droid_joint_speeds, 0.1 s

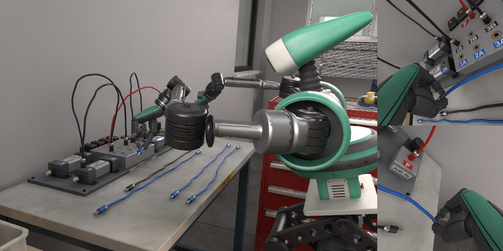R joints 128 69 -106 104 59 -81 50, 587 -397 104, -9 -28 -96, 95 -32 0, 0, tips 16 37 124, 17 54 125, 7 45 63, -10 43 55, -22 42 51. L joints 107 34 -81 101 51 -108 70, 589 146 109, -8 28 -96, -95 -32 -1, 0, tips 15 -38 124, 16 -56 125, 7 -44 68, -10 -42 60, -22 -41 54. Torso joints 134. Base. Camera 43 1060 413, 38 -90 -21, -92 -40 5

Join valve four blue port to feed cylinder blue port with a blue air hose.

[-0.03, 0.10, 0.22, -0.10, 0.34, 0.20, 0.25, 1.00, 0.000, 0.000, 0.000, 0.000, 0.000, 0.000, 0.000, 0.000, 0.000, 0.000, 0.000, 0.000, 0.000, 0.000, 0.000, -0.11, 0.28, 0.33, 0.11, 0.12, 0.25, 0.29, 1.00, 0.000, 0.000, 0.000, 0.000, 0.000, 0.000, 0.000, 0.000, 0.000, 0.000, 0.000, 0.000, 0.000, 0.000, 0.000, 0.000, 0.000, 0.000, 0.00]
